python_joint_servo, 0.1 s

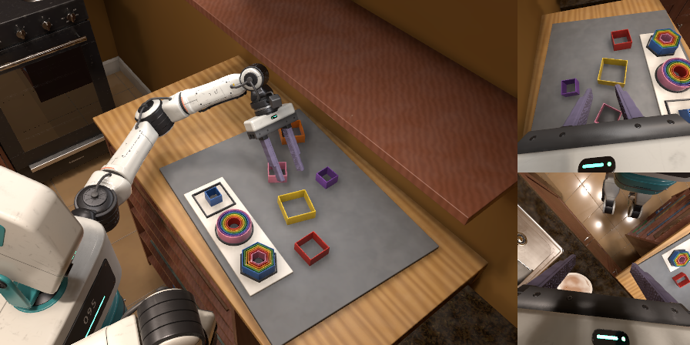R joints 159 9 -139 59 -21 108 -149, 418 -139 1173, 0 0 -100, 0 100 0, 128. L joints 81 88 -54 81 -65 91 -44, 455 497 976, 45 -44 -78, -68 -73 1, 53. Torso joints 211. Base. Camera 553 -322 1911, -14 64 -75, 98 21 0
right.servo_j([2.777, 0.151, -2.422, 1.037, -0.369, 1.894, -2.605])
right.gripper.move(0.128)
left.servo_j([1.418, 1.543, -0.944, 1.414, -1.131, 1.581, -0.768])
left.gripper.move(0.053)
torso.move(0.211)
base.move(0.000, 0.000, 0.000)

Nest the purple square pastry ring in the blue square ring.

right.servo_j([2.776, 0.152, -2.422, 1.035, -0.369, 1.895, -2.606])
left.servo_j([1.497, 1.319, -0.907, 1.159, -1.347, 1.708, -0.805])
